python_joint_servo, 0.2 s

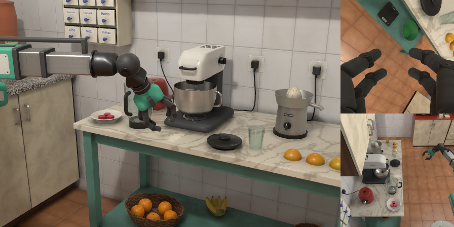R joints -20 61 120 27 -70 -32, 715 355 214, 18 52 -84, 63 59 50, 42, tips 18 -32 146, 18 26 146, -18 26 146, -18 -26 146. Torso joints 889. Camera 1345 -744 658, -46 83 -31, 88 48 0
arm.servo_j([-0.351, 0.061, 0.120, 0.469, -1.213, -0.558])
arm.gripper.move(0.042)
arm.move_thumb(0.018, -0.032, 0.146)
arm.move_index(0.018, 0.026, 0.146)
arm.move_middle(-0.018, 0.026, 0.146)
arm.move_ring(-0.018, -0.026, 0.146)
torso.move(0.889)

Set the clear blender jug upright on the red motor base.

arm.servo_j([-0.407, 0.045, 0.103, 0.547, -1.160, -0.425])
arm.gripper.move(0.028)
arm.move_thumb(0.018, -0.022, 0.144)
arm.move_index(0.018, 0.014, 0.143)
arm.move_middle(-0.018, 0.014, 0.143)
arm.move_ring(-0.018, -0.014, 0.143)
